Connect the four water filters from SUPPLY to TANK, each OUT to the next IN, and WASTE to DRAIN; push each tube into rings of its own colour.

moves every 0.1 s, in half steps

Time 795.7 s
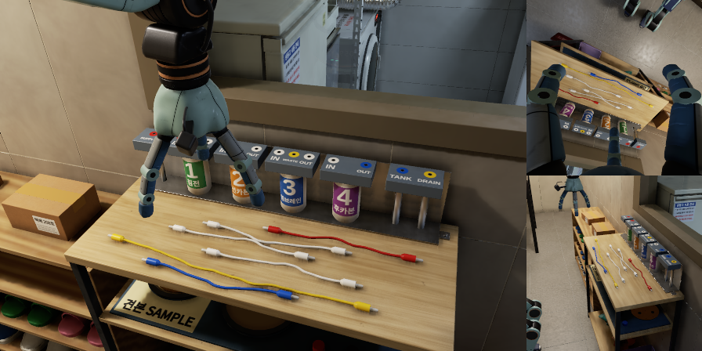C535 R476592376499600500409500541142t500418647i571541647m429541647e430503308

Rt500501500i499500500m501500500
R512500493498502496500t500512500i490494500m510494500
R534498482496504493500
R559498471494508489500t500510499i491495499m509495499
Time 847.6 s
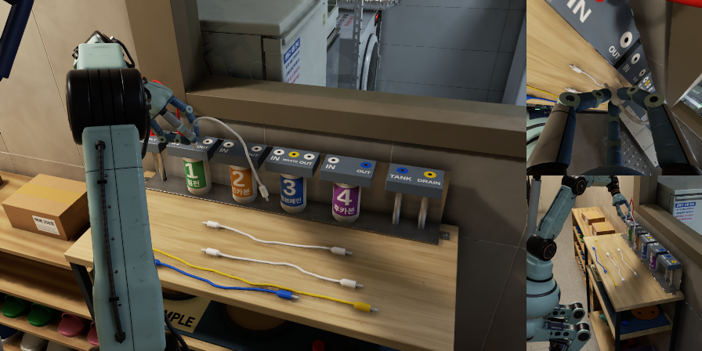C535 R454629476563577501577437502010t500487644i512506645m489505646e445570394

R523502560499464498500
R516506552500464500500
R511508542502464499500t500505498
R508508532502464499500
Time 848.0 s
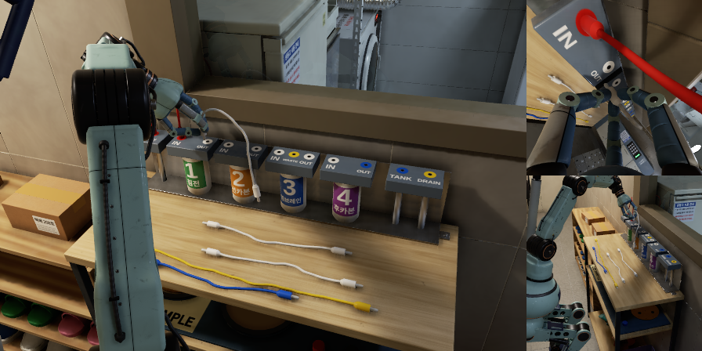C535 R457631487561577518573436523010t500486644i512506645m489506646e446570394

R505510527501468502500
R505506522501474502500
R503504519500480500500t500505498i472493481
R502504512500486500500
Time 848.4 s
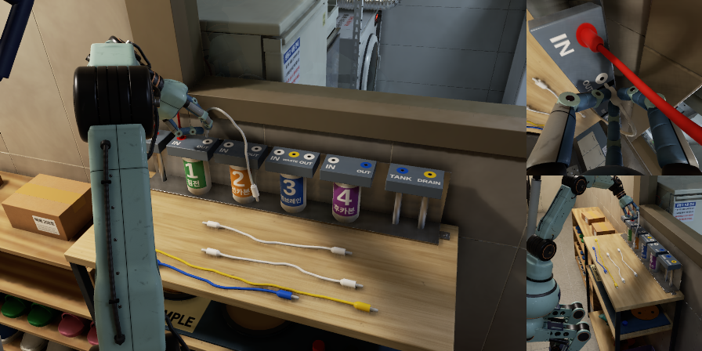C535 R458632492557577529569436536010t500486644i512507645m489506646e448568392

Rt500504499m530494480
R501500502502498499500
R500500500m530494479
hold
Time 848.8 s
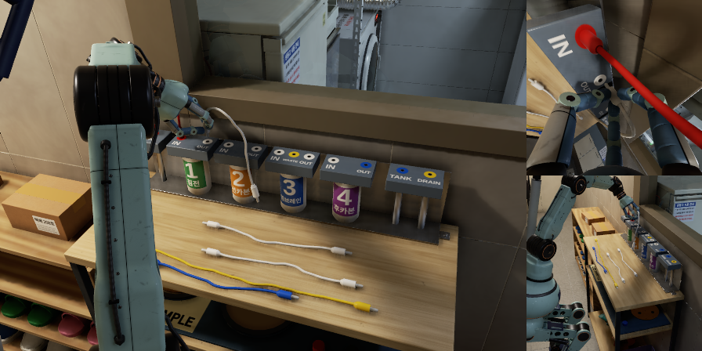C535 R458632492556577530568436536011t500486644i512507645m489506646e449568392

Rt500503498
Ri471493480
Rt500503499
hold
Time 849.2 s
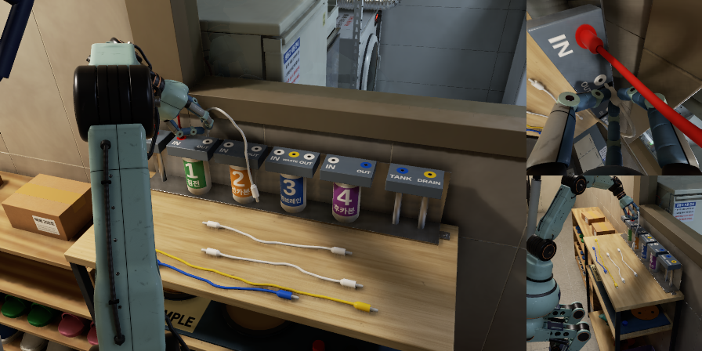C535 R458632492556577530568436536011t500486644i512507645m489506646e449568392

hold
R500502500493500504500t500503499
R501504502488500507500
R501506502487502509500
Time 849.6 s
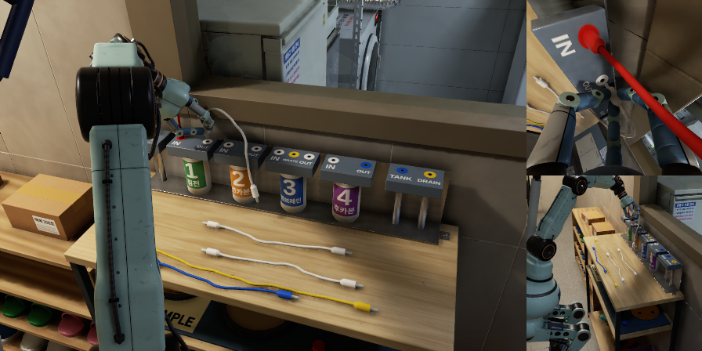C535 R458633492554580526570441540011t500486644i512507645m489506646e449569393

R501506502489502508500
R503508501493500504500
R502510499t500502499
R499514498
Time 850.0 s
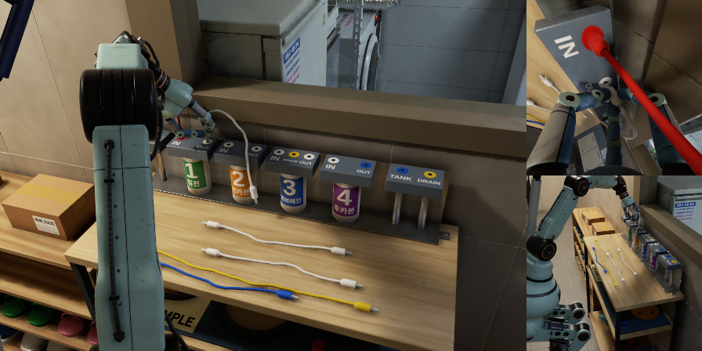C535 R459635492551583522572444542011t500486644i512507645m489506646e449571395

R498518501
R498520501
R500520500498500501500
R500518500t500501500
